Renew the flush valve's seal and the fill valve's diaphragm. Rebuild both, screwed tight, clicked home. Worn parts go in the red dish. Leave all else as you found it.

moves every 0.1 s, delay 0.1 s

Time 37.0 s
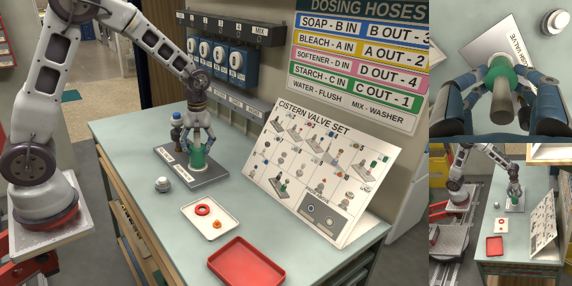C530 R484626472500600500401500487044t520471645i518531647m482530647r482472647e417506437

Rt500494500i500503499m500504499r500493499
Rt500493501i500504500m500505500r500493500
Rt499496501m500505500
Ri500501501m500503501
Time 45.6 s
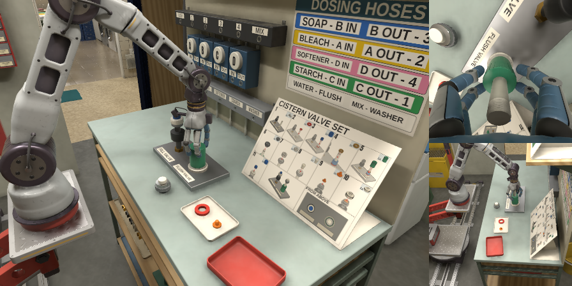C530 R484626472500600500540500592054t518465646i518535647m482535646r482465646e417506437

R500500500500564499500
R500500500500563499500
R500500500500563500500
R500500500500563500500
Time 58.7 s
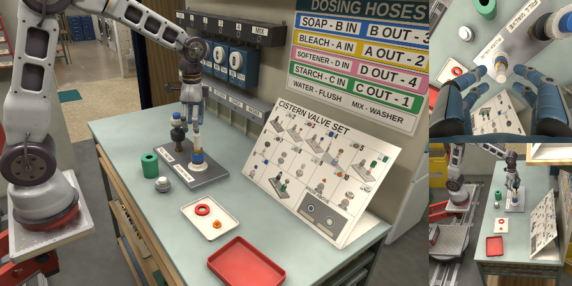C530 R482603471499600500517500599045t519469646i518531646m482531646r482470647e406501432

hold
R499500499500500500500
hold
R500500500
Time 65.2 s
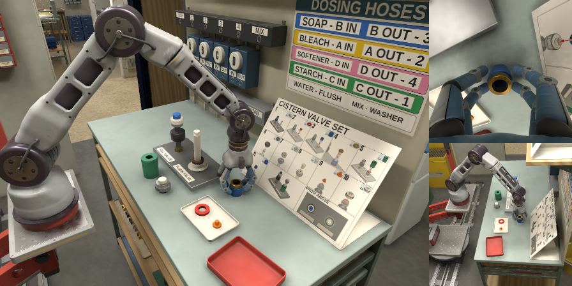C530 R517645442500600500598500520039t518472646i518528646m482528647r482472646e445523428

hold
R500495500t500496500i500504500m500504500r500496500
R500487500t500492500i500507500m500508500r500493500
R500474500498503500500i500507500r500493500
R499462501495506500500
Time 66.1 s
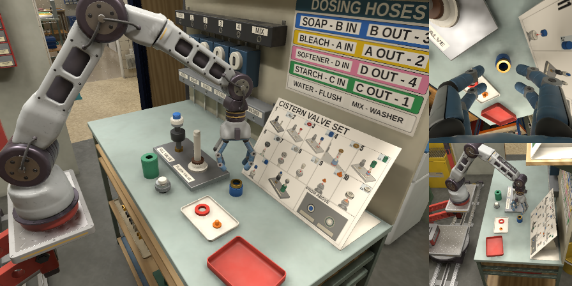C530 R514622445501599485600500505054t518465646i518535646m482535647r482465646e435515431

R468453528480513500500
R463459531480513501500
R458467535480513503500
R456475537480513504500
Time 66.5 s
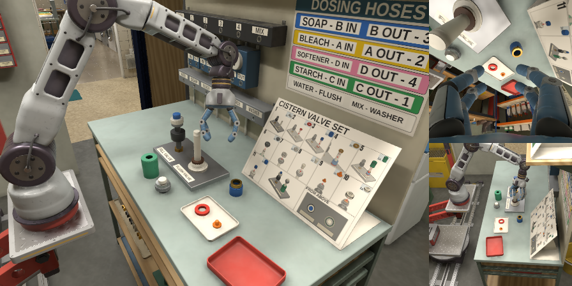C530 R501603455496591459599499488054t518465646i518535646m482535647r482465646e426511440

R460488535482512504500
R465499529485510504500
R477508519490507504500
R488511510494505503500
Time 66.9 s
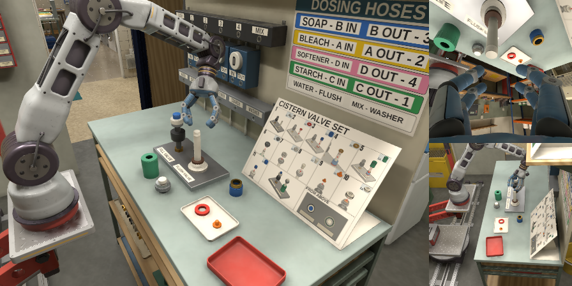C530 R485598467484579441596499473054t518465646i518535646m482535647r482465646e424513451

R496508503
R499504501499501501500
hold
hold
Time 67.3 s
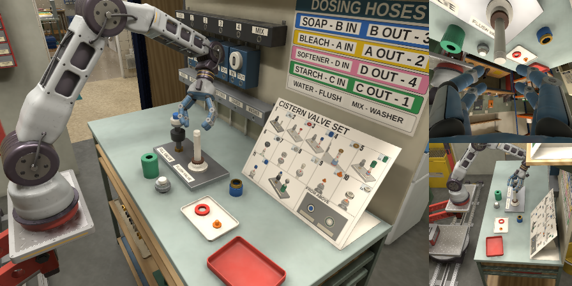C530 R483601469481577439595500470054t518465646i518535646m482535647r482465646e426516454

hold
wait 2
R500506500
R500513500
R500526500
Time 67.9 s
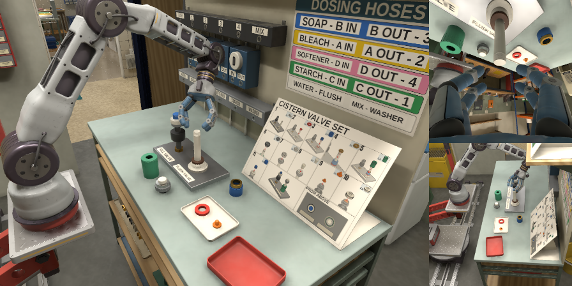C530 R483602469481577439595500470054t518465646i518535646m482535647r482465646e426516454

R499536500
R499545500
R499547500
R500546500
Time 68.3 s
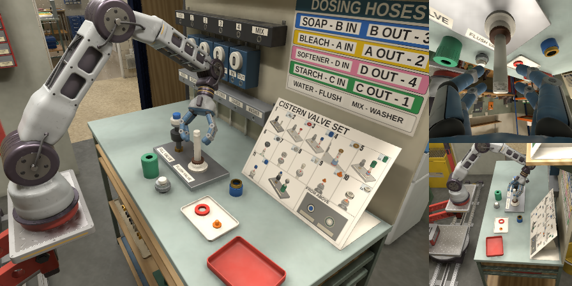C530 R483617469480576439595500470054t518465646i518535646m482535647r482465646e430520457

R500542500t500502500i500499500m500498500r500501500
R500532500i500498500m500497500r500502500
R500520500t500505499i500492499m500492499r500508499
R500509500t500502500i500498500m500498500r500502500
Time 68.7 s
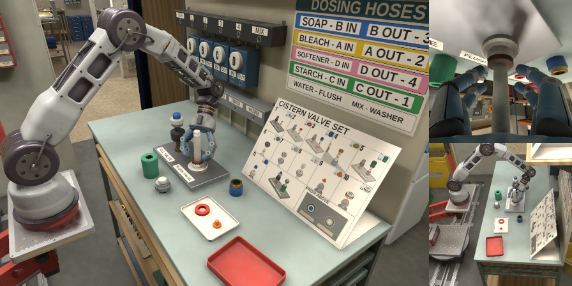C530 R483632469480576438595500470052t518466646i518534646m482534647r482466646e435527461

Rt500504500i500495500m500495500r500505500
Rt500499501i500502501m500502501r500498501
Rt500501500i500499500m500499500r500501500
Rt500503500i500496500m500496500r500504500
Rt500505500m500495500
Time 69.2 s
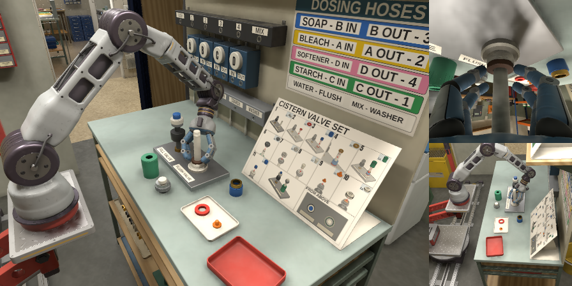C530 R483634469481577439595500470046t518469647i518531646m482530647r482469646e436527462

Ri500495500m500495500r500505500
Rt500499500i500501500m500496500r500504500
Rt500503499i500494499m500496499r500504499
Rt500507498i500489497m500492497r500508498
Rt500510498i500487497m500490497r500509497
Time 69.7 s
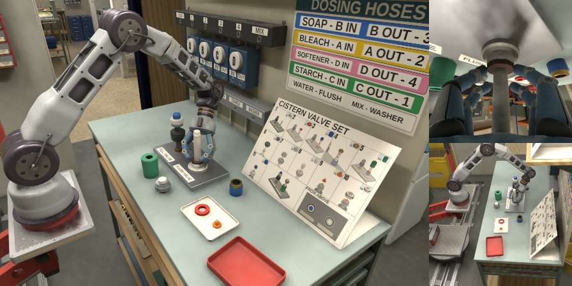C530 R483634469481577439595500470043t518470647i518529647m482524646r482475646e436527462

Rt500510498i500487497r500508498
Rt500510498i500487497m500494499r500506499
hold
hold
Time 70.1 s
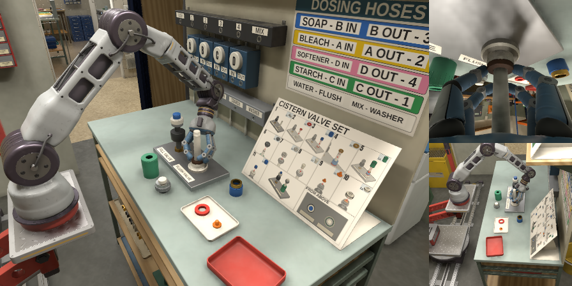C530 R483634469481577439595500470040t518472647i518528646m482515644r482484644e436527462

hold
R500494500
R500486500
R500476500
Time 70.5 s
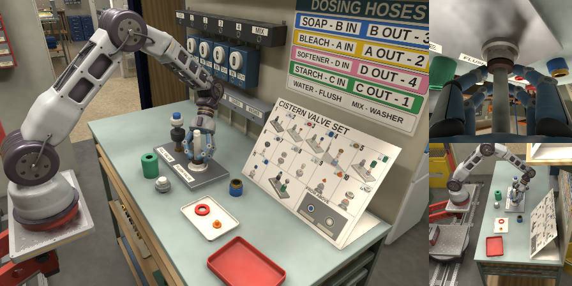C530 R483632469481577439595500470040t518472647i518528646m482513643r482486644e436527462

R500469501
R500463500
R501463500
R500463500
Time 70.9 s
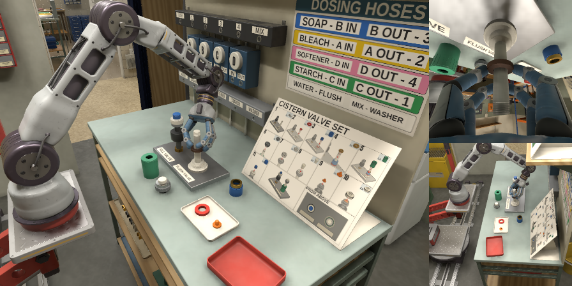C530 R483620469481577439595500470039t518472647i518528646m482513643r482486644e432522459

R500463501
R500463500
R501465498
R504471489
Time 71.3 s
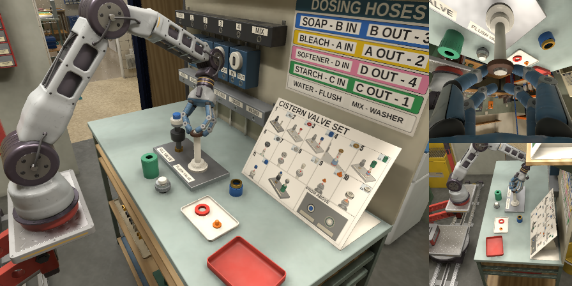C530 R483605469481577439595500470039t518472647i518528646m482513643r482486644e427517455

R508479477
R514491460
R517501447
R520510440
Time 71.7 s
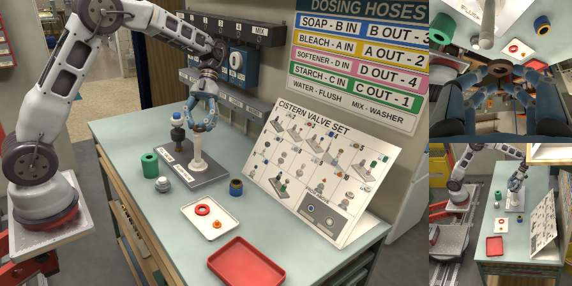C530 R487598457481577439595500470039t518472647i518528646m482513643r482486644e425514449

R520514439
R520516439
R520518440
R520521440
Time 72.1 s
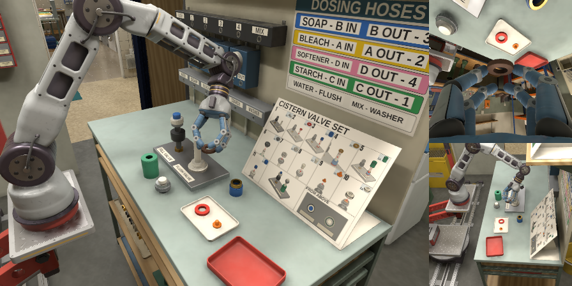C530 R495604433480577439595501470039t518472647i518528646m482513643r482486644e429513439

R520522441
R520522441
R520523441
R520524441
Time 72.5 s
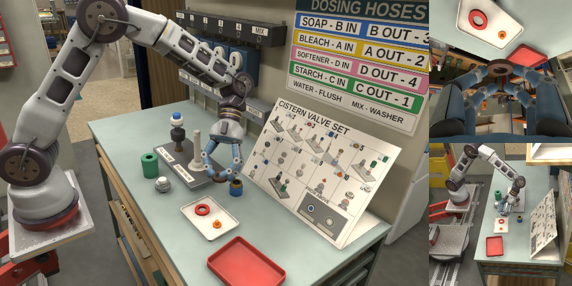C530 R503612409480577439595501470039t518472647i518528646m482513643r482486644e436515430

R520524441
R520525442
R520525442
R520526442
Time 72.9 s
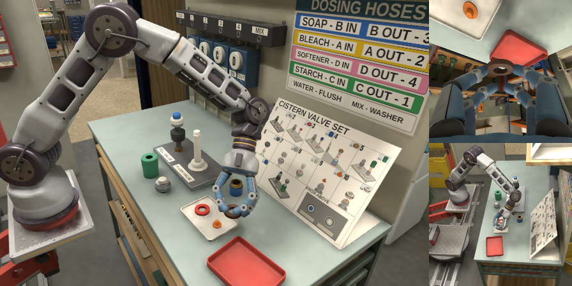C530 R512622385480577439595501470039t518472647i518528646m482513643r482486644e444521420

R520525443
R518523449
R515520457
R511514470
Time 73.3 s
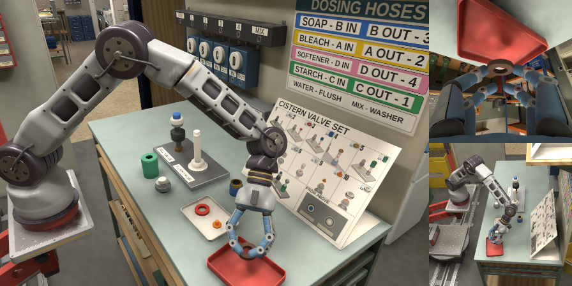C530 R519632363480577439595501470039t518472647i518528646m482513643r482486644e453529409

R507509481
R503504492
hold
R500500500
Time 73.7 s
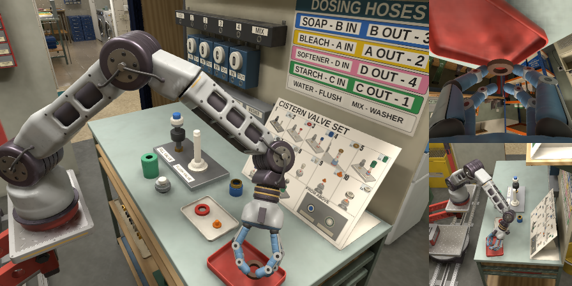C530 R521635356480577439595500470039t518472647i518528646m482513643r482486644e456534404

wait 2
R501505504
R501510508
R502516512
R502518512
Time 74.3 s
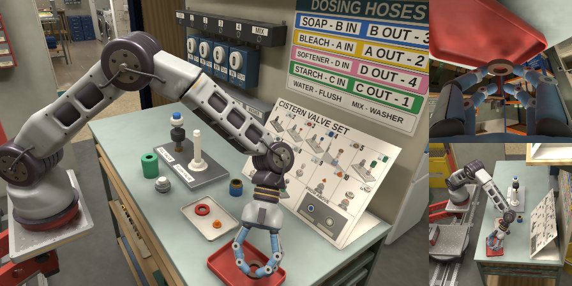C530 R522637357481576439595500470039t518472647i518528646m482513643r482486644e457535405

R502517509
R500512503t500507498i500490498
R500507500t500502500i500497500
Rt500499500i500501500
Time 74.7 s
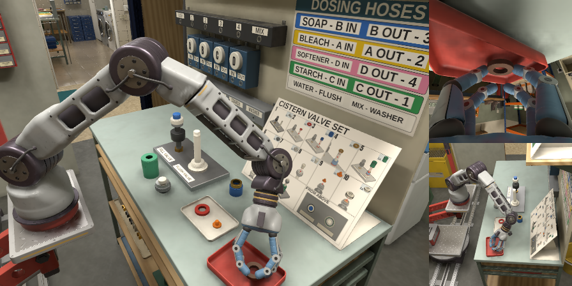C530 R522643361481576438595500470040t518472647i518528646m482513643r482486644e459538406

R500500500m500501500r500499500
Rt500499500i500501500m500502500r500498500
hold
Rt500497500i500503500m500504500r500496500
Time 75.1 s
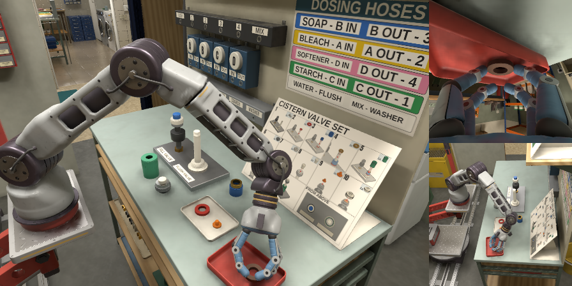C530 R522644361481576438595500470043t518470647i518530647m482514643r482485644e460538406

Rt500496499i500504499m500504500r500496500
Rt500497500i500503500m500507501r500494501
Rt500499500i500501500m500511502r500489502
Rt500502500i500499500m500511502r500489502
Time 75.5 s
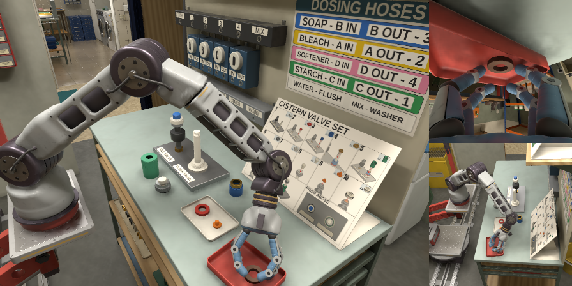C530 R522644361481576439595500470050t518467647i518533646m482519644r482481644e460538406

Ri500498500m500509502r500491502
Rm500506501r500495501
Rm500503501r500497501
hold
hold
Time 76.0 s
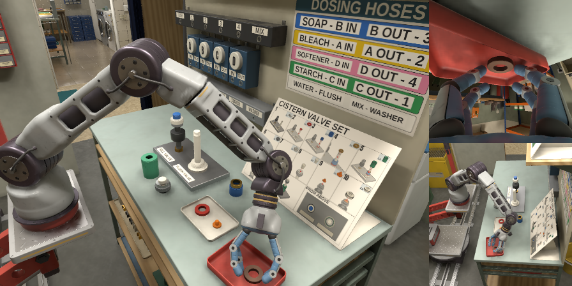C530 R522644361481576439595500470047t518469647i518531646m482530646r482470647e460538406

R500494500t500497500i500503500m500504500r500496500
R500487501
R498480504
R494478509
R486480522
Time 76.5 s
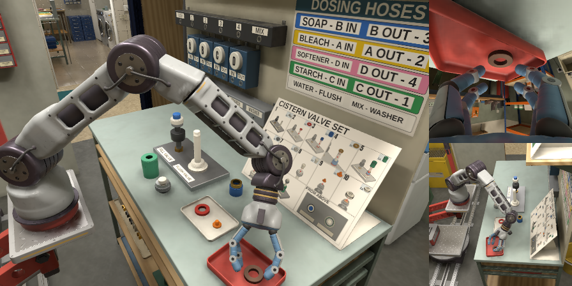C530 R522640361481577439595500470051t518466646i518534646m482534646r482466647e458536407

R478487537
R472494549
R468499554
R466503556
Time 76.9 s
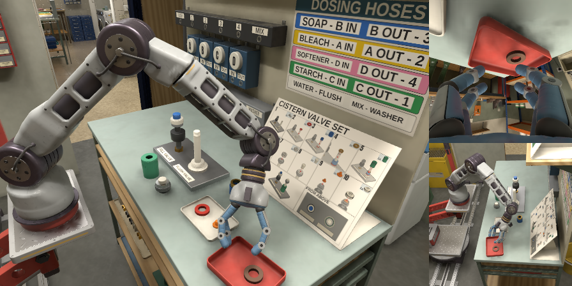C530 R514634374481576438596500470052t518466646i518534646m482534646r482466647e451528414

R466505556
R467507556
R467508555
R470508549
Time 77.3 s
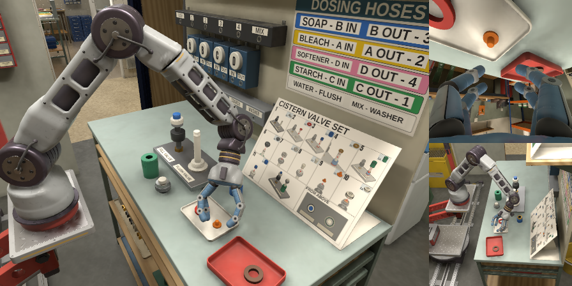C530 R501635397481576438596499470052t518466646i518534646m482534646r482466647e445522425

R475507541
R483505528
R489504518
R495502508
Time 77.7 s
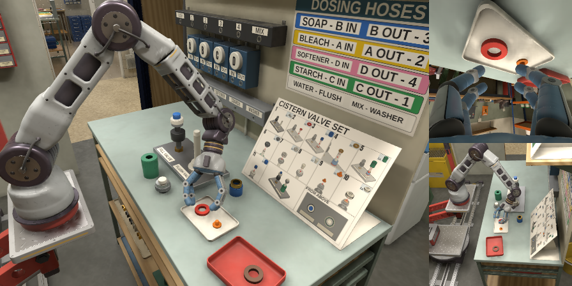C530 R490638414481576438596500470052t518466646i518534646m482534646r482466647e441520434

hold
R500500500
hold
hold
R501500500500495500500
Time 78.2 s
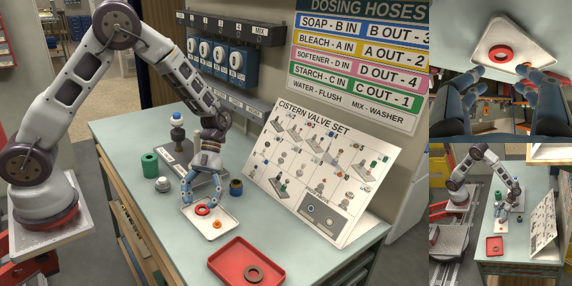C530 R489639416481576439595500470052t518466646i518534646m482534646r482466647e441520435

R501500501500490500500
R501500502500482500500
R502500502501478500500
R501500502500480500500
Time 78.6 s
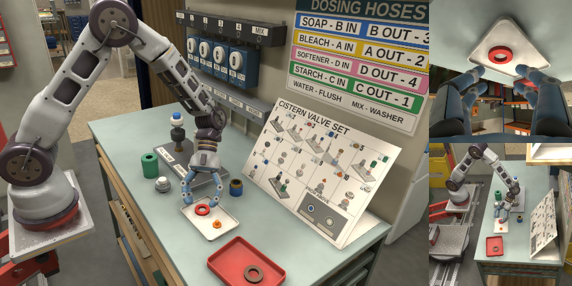C530 R490639416492576436599500487052t518466646i518534646m482534646r482466647e439519436

R501500501500485500500
R501500501500492500500
hold
hold
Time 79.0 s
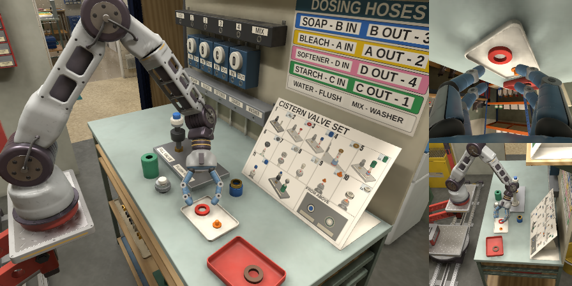C530 R490639417503577436600500505052t518466646i518534646m482534646r482466647e434516437

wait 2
R499501500
R499502499
R500504499
R500505499
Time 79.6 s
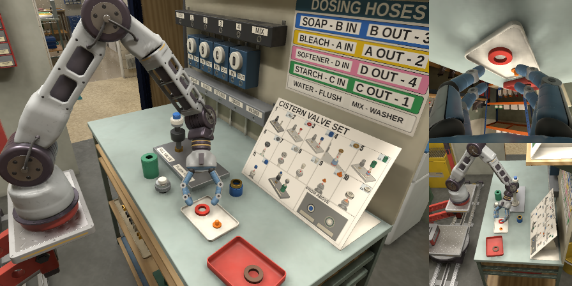C530 R490639416503577436600500505052t518466646i518534646m482534646r482466647e435516437

R500506500
R500505500
R500506501
R500505500
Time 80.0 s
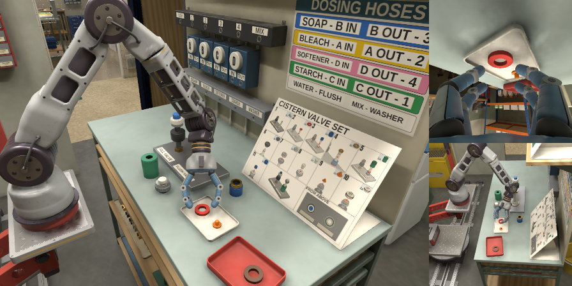C530 R490641416503577436600500505052t518466646i518534646m482534646r482466647e436517437

R500506500
R500506500
R500506500
R500505500
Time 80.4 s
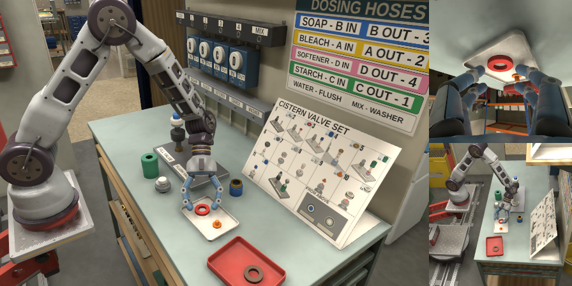C530 R490644416503577436600500505052t518466646i518534646m482534646r482466647e437518438

R500504500
R500500500
hold
Ri500501501
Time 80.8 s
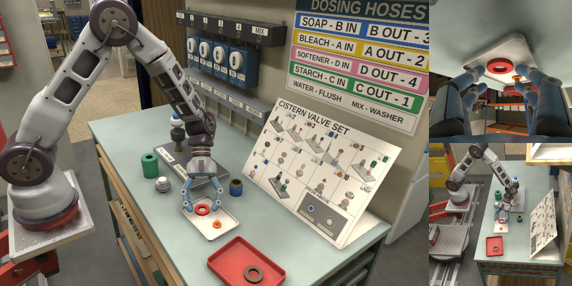C530 R490645416503577436600500505052t518466646i518534646m482534646r482466647e438519438

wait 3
Rt500501500i500499500m500499500r500501500
Rt500502500i500497500m500497500r500503500
R500501500t500506499i500492499m500492499r500508499
Ri500491499m500492499r500508499
Rt500505499
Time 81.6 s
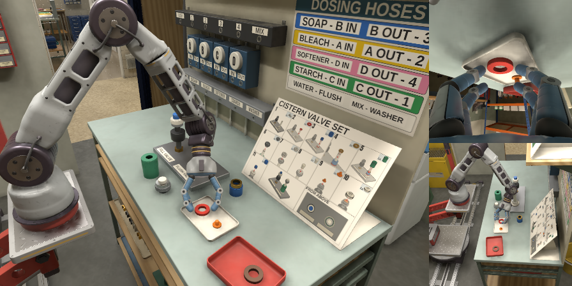C530 R490644416503577436600500505049t518468646i518533647m482532646r482468646e438519438

Rt500505500i500493499m500494500r500506499
Rt500505500i500493499m500495500r500505499
Rt500505500
Rt500506499i500492499m500496499r500504500
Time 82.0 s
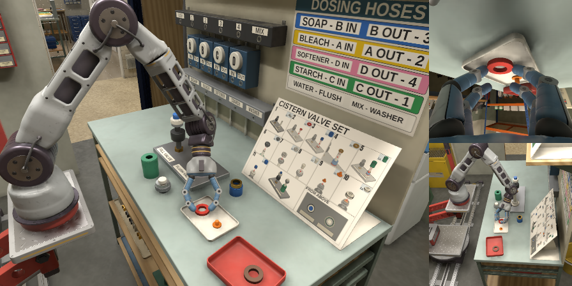C530 R490645416503577436600500505040t518472646i518528646m482524646r482476645e438519438

Ri500491499
Rr500503500
hold
R500498500
R500492500
R500482500500501500500i500493498m500501500r500499500
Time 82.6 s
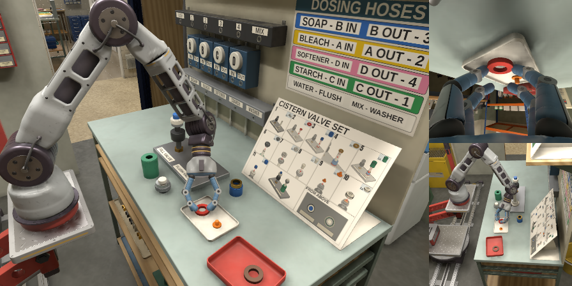C530 R490644416503577436600500505039t518472646i518527647m482520645r482481645e438518438

R500468503500503500500i500495499m500500501
R499456509500505500500t500502500i500498500m500499501r500500501
R498448519500507500500t500498502i500503502m500503502r500496502
R499463517500506500500t500499501
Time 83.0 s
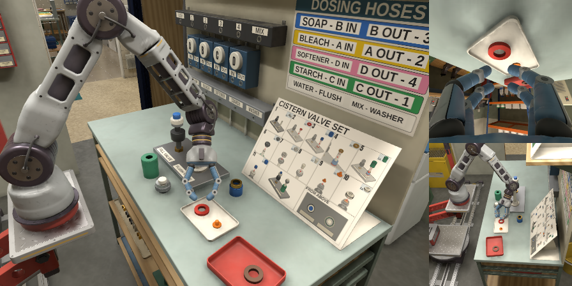C530 R490633418501577436600500501026t518478645i518520645m482520645r482480645e431513436

R499484509i500503501
Rr500499500
R500500500
R501502499t500496500i500504500m500504500r500496500
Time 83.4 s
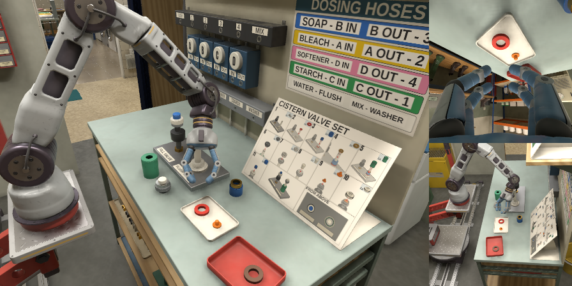C530 R489623422498577436600500496030t518477646i518523647m482523647r482477647e427511436

R500506498500499500500t500493500i500507500m500507500r500493500
R500514495500498500500t500490500i500510500m500510500r500490500
R500522492500496500500t500492500i500509500m500509500r500492500
R501528489500496500500
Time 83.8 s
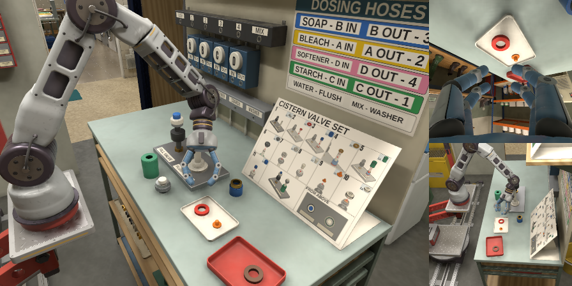C530 R490625422498577436600500497042t518470646i518529647m482529647r482471647e428511436

R500530489500496500500r500497500
R500526491500496500500i500501500m500501500
R500517494500497500500
R500509497
